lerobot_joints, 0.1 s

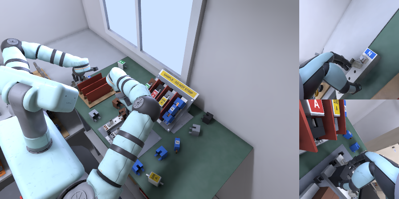R joints 126 16 -97 79 -115 140 -65, 433 26 71, -15 0 -99, -1 -100 1, 33, tips 12 16 104, 18 61 105, 3 61 105. L joints 123 102 -126 125 -147 117 -88, 386 465 22, -15 0 -99, 0 -100 0, 47, tips 12 -9 104, 18 -69 105, 4 -69 105. Torso joints 157. Base. Camera 144 -422 803, 44 49 -76, 74 -67 0
{"right_j1.pos": 126.3, "right_j2.pos": 16.0, "right_j3.pos": -97.3, "right_j4.pos": 78.8, "right_j5.pos": -115.2, "right_j6.pos": 139.7, "right_j7.pos": -64.8, "right_grip.pos": 40, "right_thumb_x.pos": 12.4, "right_thumb_y.pos": 15.9, "right_thumb_z.pos": 104.4, "right_index_x.pos": 17.7, "right_index_y.pos": 60.8, "right_index_z.pos": 105.3, "right_middle_x.pos": 3.0, "right_middle_y.pos": 61.2, "right_middle_z.pos": 105.4, "left_j1.pos": 123.5, "left_j2.pos": 101.7, "left_j3.pos": -126.2, "left_j4.pos": 124.9, "left_j5.pos": -146.7, "left_j6.pos": 117.2, "left_j7.pos": -87.8, "left_grip.pos": 58, "left_thumb_x.pos": 12.2, "left_thumb_y.pos": -9.5, "left_thumb_z.pos": 104.1, "left_index_x.pos": 17.6, "left_index_y.pos": -69.0, "left_index_z.pos": 105.0, "left_middle_x.pos": 3.6, "left_middle_y.pos": -69.1, "left_middle_z.pos": 105.0, "t1.pos": 156.8, "forward.pos": 0.0, "left.pos": 0.0, "turn_left.pos": 0.0}

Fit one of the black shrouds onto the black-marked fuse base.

{"right_j1.pos": 125.3, "right_j2.pos": 15.8, "right_j3.pos": -97.2, "right_j4.pos": 78.9, "right_j5.pos": -115.4, "right_j6.pos": 139.0, "right_j7.pos": -64.0, "right_grip.pos": 22, "right_thumb_x.pos": 13.8, "right_thumb_y.pos": 30.2, "right_thumb_z.pos": 101.6, "right_index_x.pos": 17.5, "right_index_y.pos": 52.1, "right_index_z.pos": 103.3, "right_middle_x.pos": 3.1, "right_middle_y.pos": 55.8, "right_middle_z.pos": 104.1, "left_j1.pos": 123.5, "left_j2.pos": 101.8, "left_j3.pos": -126.2, "left_j4.pos": 124.9, "left_j5.pos": -146.7, "left_j6.pos": 117.2, "left_j7.pos": -87.8, "left_grip.pos": 58, "left_thumb_x.pos": 12.3, "left_thumb_y.pos": -9.2, "left_thumb_z.pos": 104.1, "left_index_x.pos": 17.5, "left_index_y.pos": -69.2, "left_index_z.pos": 105.0, "left_middle_x.pos": 3.9, "left_middle_y.pos": -69.3, "left_middle_z.pos": 105.0, "t1.pos": 156.8, "forward.pos": 0.0, "left.pos": 0.0, "turn_left.pos": 0.0}
